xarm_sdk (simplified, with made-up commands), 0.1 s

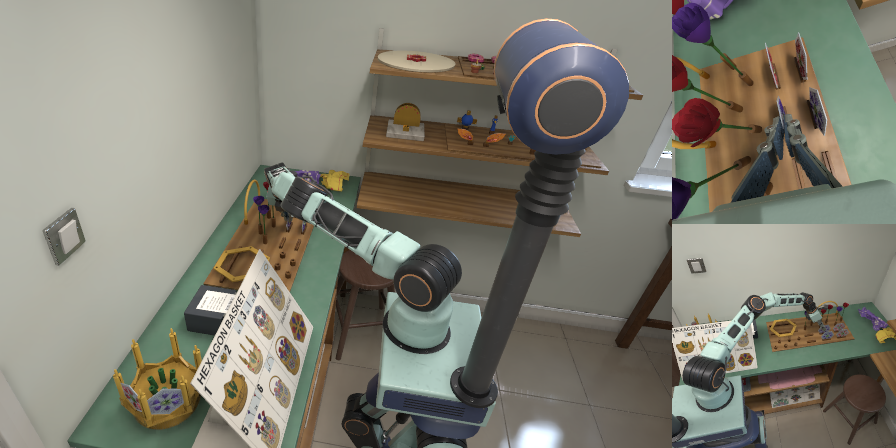R 483 -638 75, 0 -50 -87, -100 0 0, 4. Base. Camera 141 705 970, 10 -83 -55, -99 -15 6
arm.set_servo_cartesian([483.0, -638.4, 75.1, 179.9, -29.9, -90.2])
arm.set_gripper_position(24)
base.move(0.0, 0.0, 0.0)

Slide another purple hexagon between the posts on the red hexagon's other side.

arm.set_servo_cartesian([483.2, -635.4, 101.1, 180.0, -29.9, -90.1])
arm.set_gripper_position(0)
base.move(0.0, 0.1, 0.0)
